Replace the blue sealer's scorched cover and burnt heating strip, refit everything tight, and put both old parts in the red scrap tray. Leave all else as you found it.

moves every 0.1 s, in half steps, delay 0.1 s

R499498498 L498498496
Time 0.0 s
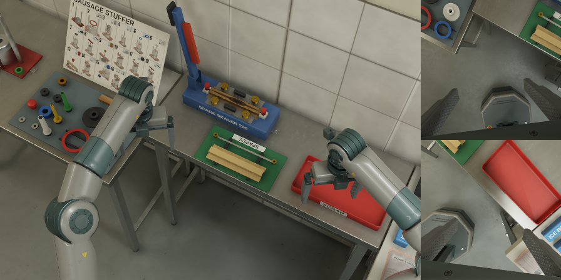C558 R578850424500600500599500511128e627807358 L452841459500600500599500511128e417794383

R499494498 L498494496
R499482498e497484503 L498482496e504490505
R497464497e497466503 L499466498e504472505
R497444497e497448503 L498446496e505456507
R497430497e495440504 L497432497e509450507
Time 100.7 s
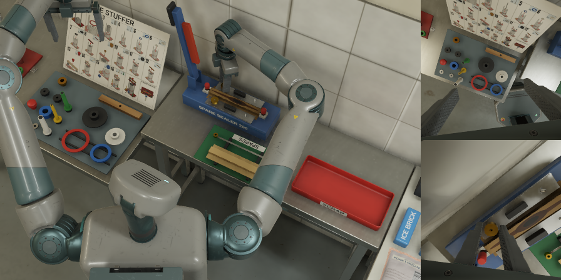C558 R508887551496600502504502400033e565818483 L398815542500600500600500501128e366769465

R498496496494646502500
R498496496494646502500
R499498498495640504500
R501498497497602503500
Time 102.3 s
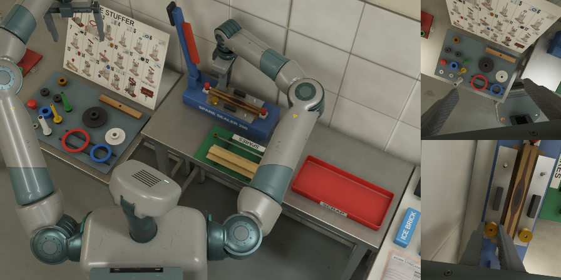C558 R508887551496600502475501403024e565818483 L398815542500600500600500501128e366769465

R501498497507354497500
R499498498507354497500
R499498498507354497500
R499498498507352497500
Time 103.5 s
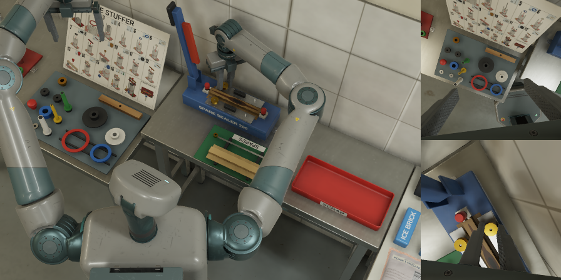C558 R508887551496600502592503539024e565823484 L398815542500600500600500501128e366769465

R499498498494634502500
R499498498494644502500
R499498498495646504500
R499498498495646504500
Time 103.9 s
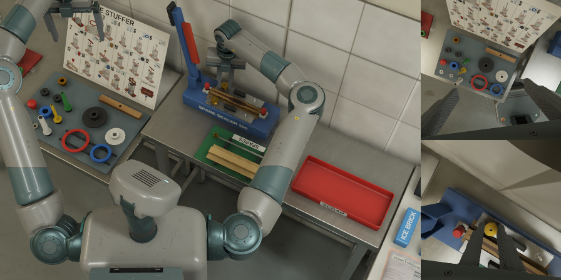C558 R508887551497600502595504470024e565821483 L398815541500600500600500501128e366769465

R499498498495646504500e494488501
R501498497493646505500
R499498498493646505500
R499498498495646504500
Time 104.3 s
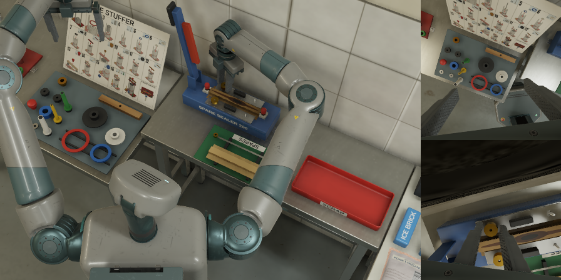C558 R508887551496600502543504410033e565819483 L398815542500600500600500501128e366769465

R499498498494648502500
R499498498494648502500
R499498498495646504500e492486501
R501498497495646504500
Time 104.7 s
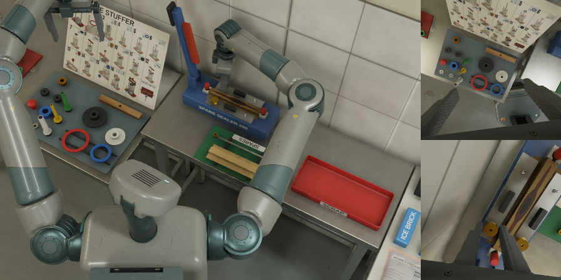C558 R508887551496600502463501407033e564817483 L398815542500600500600500501128e366769465

R499496498495632504500
R501498497498556501500
R499498498502468499483
R499498498506398498500
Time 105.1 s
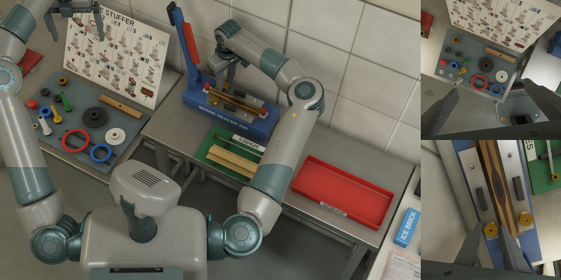C558 R508887551496600502418498443029e564816483 L398815541500600500600500501128e366769465

R499498498506366498500
R499498498506356498500e494514507
R499498498507354495500
R499498498507354497500
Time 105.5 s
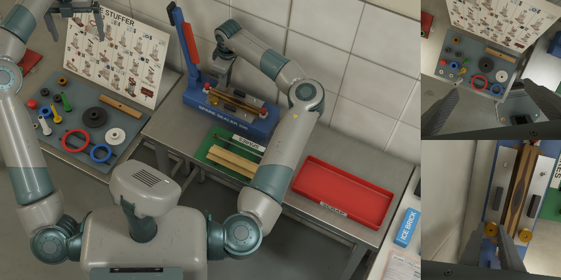C558 R508887551496600502475500403025e564818483 L398815542500600500600500501128e366769465

R499498498507354497500
R499498498507354497500
R499498498507352497500
R499498498507352497500e499512503
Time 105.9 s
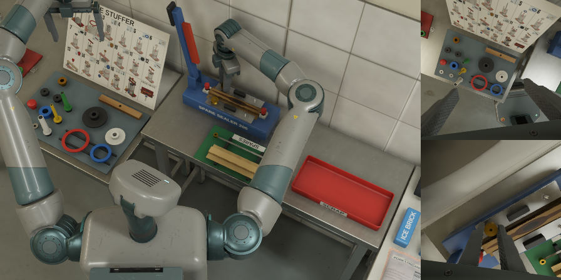C558 R508887551496600502554503416025e565820484 L398815542500600500600500501128e366769465

R499498498506354498500
R499498498506354498500
R499498498506354498500
R499498498507354497500
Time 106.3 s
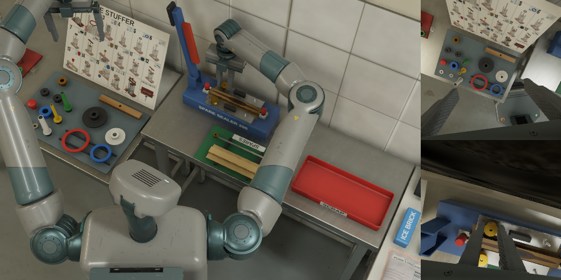C558 R508887551496600502598504482025e565822484 L398815541500600500600500501128e366769465

R499498498506368498500
R499498498504444498500e496500502
R499498498497532499510
R499498498496602500508
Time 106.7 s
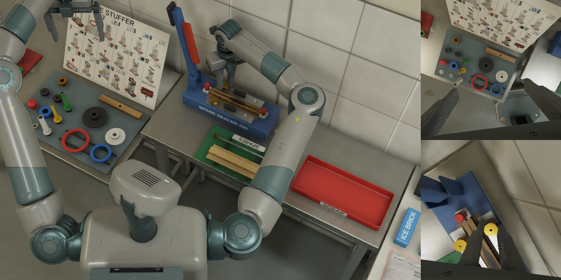C558 R508887551496600502592503539025e565823484 L398815542500600500600500501128e366769465

R499498498496634500500
R499498498496644502500
R501498497497646503500
R501498497496646506500e498494501
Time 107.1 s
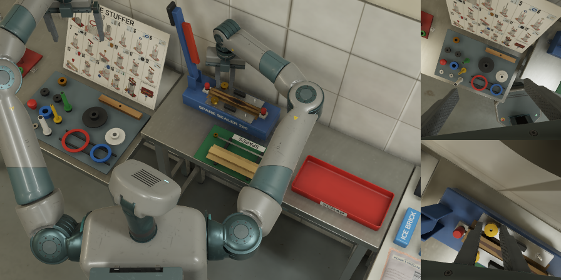C558 R508887551497600502595503469033e564821484 L398815542500600500600500501128e366769465

R501498497496646506500
R499498498495646504500
R499498498495646504500
R499498498495646504500e492484501
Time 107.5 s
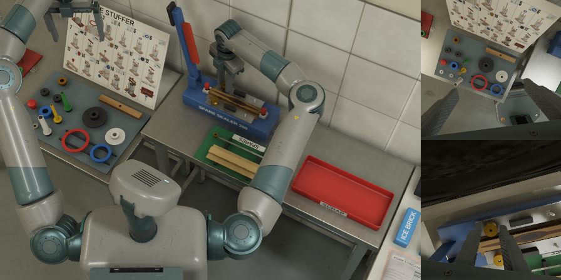C558 R508887551496600502543503410033e565820483 L398815541500600500600500501128e366769465

R499498498495646504500
R499498498495646504500
R498498496494646502500
R499496498495646504500
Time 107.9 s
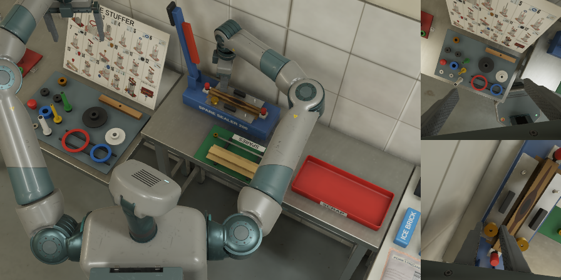C558 R508887551496600502464501407033e564817483 L398815541500600500600500501128e366769465

R499496498494640502500
R501498497497602503500
hold
R501498497498522501500
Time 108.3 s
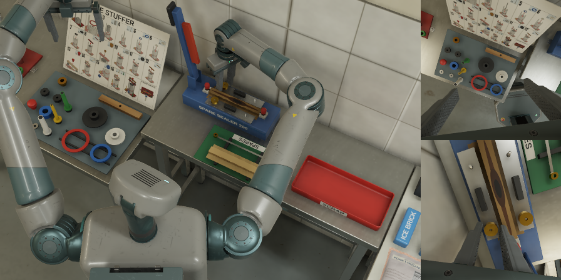C558 R508887551496600502412498453033e564816483 L398815542500600500600500501128e366769465

R499498498
hold
hold
R499498498502454499483
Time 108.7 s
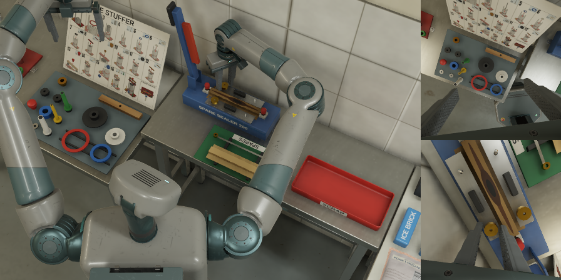C558 R508887551496600502410497457033e564816483 L398815542500600500600500501128e366769465

R501498497506408498500e499508503
R501498497506372498500
R501498497507358497500
R501498497507356497500
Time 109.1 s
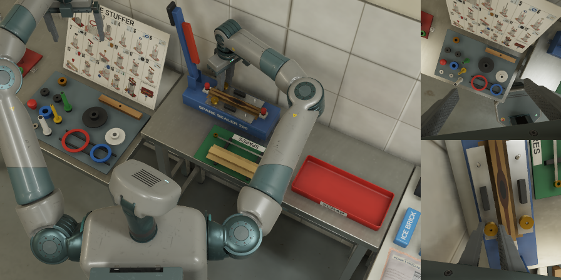C558 R508887551496600502439499421025e564817483 L398815542500600500600500501128e366769465

R499498498507354497500
R499498498507354497500e496516506
R499498498507352495500
R499498498507352495500
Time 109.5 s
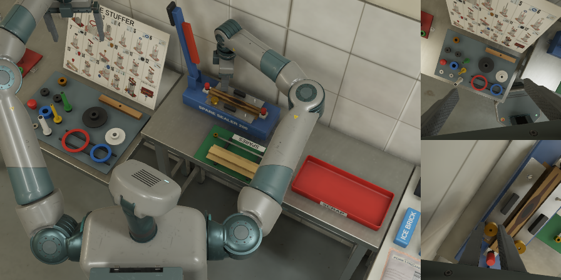C558 R508887551496600502516502401025e565819483 L398815542500600500600500501128e366769465

R499498498507354495500
R499496498505354496500
R499496498503354497500e490508507
R499494498502354495500
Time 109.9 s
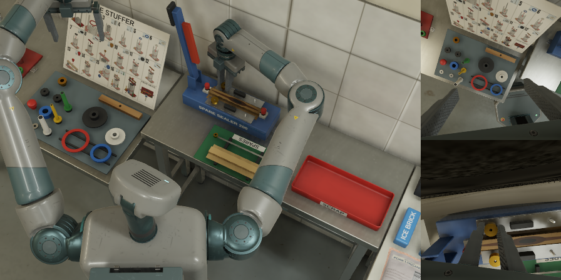C558 R508887551497600502583503444025e565821484 L398815542500600500600500501128e366769465

R499492498502354495500
R499490498502354495500
R499490498500360496500
R499494498498398496500
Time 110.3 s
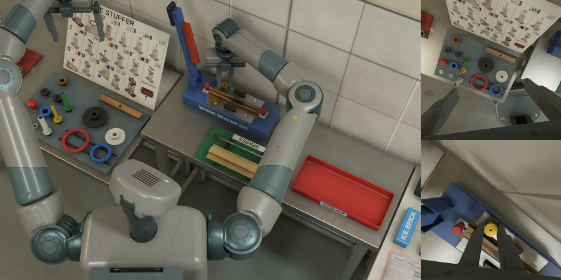C558 R508886551498600501598501522024e563822484 L398815542500600500600500501128e366769465

R499496498498442496500
hold
hold
hold
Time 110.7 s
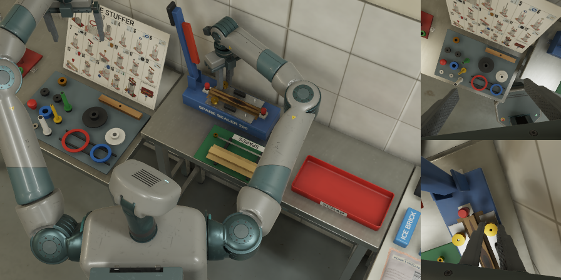C558 R508886551500600500584500554024e562822485 L398815542500600500600500501128e366769465

hold
R501494497
R501490497
R501484497
R498478494500502500500
